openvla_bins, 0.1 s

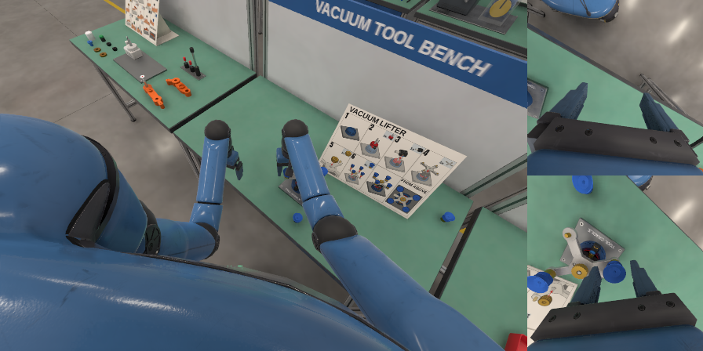R 93 -15 852, 0 52 86, -100 4 -3, 53. L -139 -17 863, 0 52 86, -92 -34 20, 94. Base. Camera 851, 0 -52 -86

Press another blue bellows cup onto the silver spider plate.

128 128 128 128 128 128 145 128 128 128 128 128 128 255 128 128 128
